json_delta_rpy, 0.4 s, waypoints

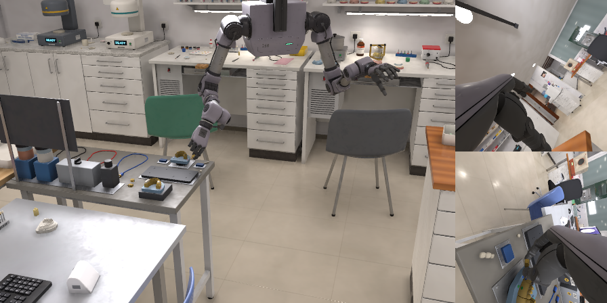R 345 -484 56, -24 -48 -84, 97 -21 -16, 4, tips 14 32 124, 21 59 126, 5 44 65, -12 42 58, -28 39 52. L 559 338 376, 80 19 -57, -60 25 -76, 96, tips 15 12 123, 26 -105 124, 5 -106 125, -16 -106 122, -40 -102 103. Base. Camera 2347 -725 958, -90 18 -40, 21 98 -3

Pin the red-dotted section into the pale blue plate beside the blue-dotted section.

{"right": {"position": {"x": -1.5, "y": -9.8, "z": 4.1}, "rotation": {"roll": 14.0, "pitch": 2.5, "yaw": 10.6}, "grip": 0.00, "thumb": {"thumb_x": 1.3, "thumb_y": 7.2, "thumb_z": -1.9}, "index": {"index_x": -0.4, "index_y": -7.1, "index_z": -2.9}, "middle": {"middle_x": 0.0, "middle_y": 0.0, "middle_z": -0.2}, "ring": {"ring_x": 0.2, "ring_y": -0.3, "ring_z": 0.7}, "little": {"little_x": 0.2, "little_y": 0.2, "little_z": 0.6}}, "left": {"position": {"x": 0.1, "y": -0.1, "z": 0.1}, "rotation": {"roll": 0.0, "pitch": 0.0, "yaw": 0.1}, "middle": {"middle_x": 0.0, "middle_y": 0.1, "middle_z": 0.0}}, "base": {"forward": 0.2, "left": -0.1, "turn_left": 0.0}}
